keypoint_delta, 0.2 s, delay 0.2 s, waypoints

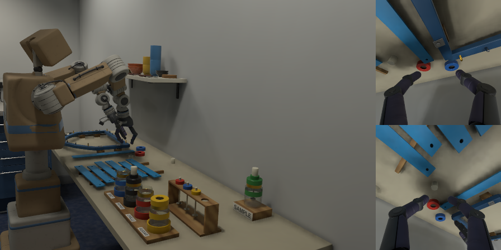R -299 421 1762, 8 96 28, -97 0 26, 38, tips 0 -28 146, 0 27 146. L -341 427 1932, 52 85 7, -13 0 99, 72, tips 0 44 146, 0 -44 147. Base. Camera 527, 1 18 98, 100 -4 0

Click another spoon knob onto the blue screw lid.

R517549509503499499495499502t500500500i500501500 L499500500501500496500500505t500500500i500500500 B500501500
